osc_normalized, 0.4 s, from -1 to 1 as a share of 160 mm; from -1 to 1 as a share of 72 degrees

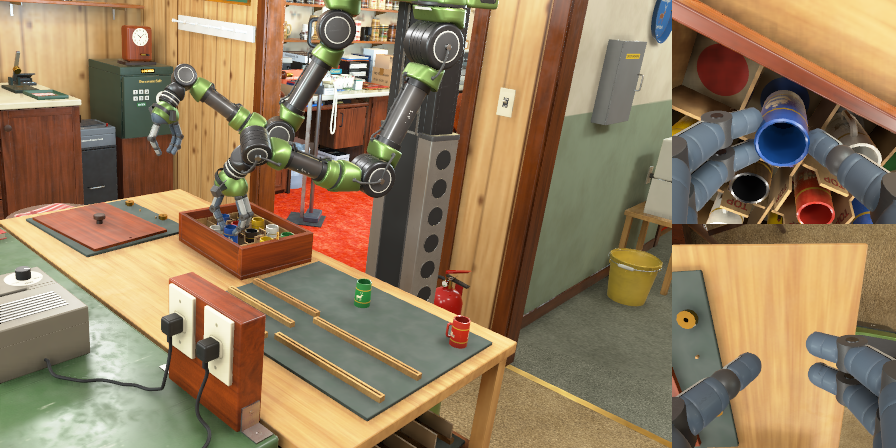R 555 -434 167, 0 0 -100, -96 -27 0, 30, tips 0 -24 146, 12 23 147, -12 23 147. L 586 89 93, -2 2 -100, 48 -88 -2, 27, tips 0 22 145, 12 -22 147, -12 -21 147. Base. Camera 1301 1477 675, -57 -75 -34, -81 58 9

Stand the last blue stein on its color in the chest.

[-0.001, 0.002, 0.001, 0.000, 0.000, 0.000, 0.53, 0.000, 0.000, 0.000, 0.000, 0.000, 0.000, 0.000, 0.000, 0.000, 0.001, 0.000, -0.094, 0.000, 0.000, 0.000, 0.79, 0.000, 0.072, 0.020, 0.000, -0.063, 0.016, 0.000, -0.056, 0.015, 0.000, 0.000, 0.000]
